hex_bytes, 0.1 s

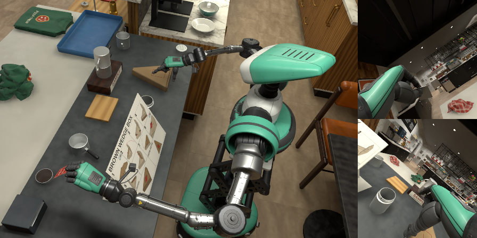R 25 1020 1127, -37 93 0, -93 -37 0, 70, tips 15 -11 123, 15 104 124, 7 43 74, -10 41 66, -21 39 60. L -276 869 469, -83 47 29, 44 88 -15, 0, tips 15 -40 123, 17 -51 125, 7 -45 63, -11 -43 56, -22 -42 51. Base. Camera 2096, 8 77 63, 99 -10 0

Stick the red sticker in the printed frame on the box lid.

800800800800800800454800800800800800800800800800800800800800800800800800800800800800FFF8008008008008008008008008008008008008008008008056A982E
